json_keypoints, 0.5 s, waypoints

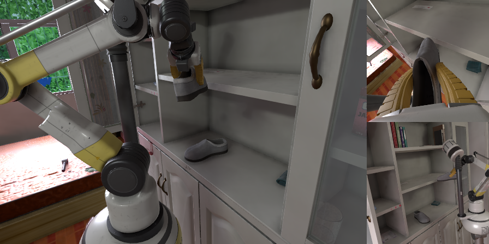R 217 211 497, 9 75 -66, 99 -13 -1, 45. Camera 245 -497 603, -9 94 -34, 100 7 -6
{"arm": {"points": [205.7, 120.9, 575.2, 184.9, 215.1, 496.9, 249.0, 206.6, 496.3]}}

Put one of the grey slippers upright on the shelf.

{"arm": {"points": [285.2, 165.0, 631.1, 286.6, 261.3, 554.2, 339.8, 243.6, 553.4]}}
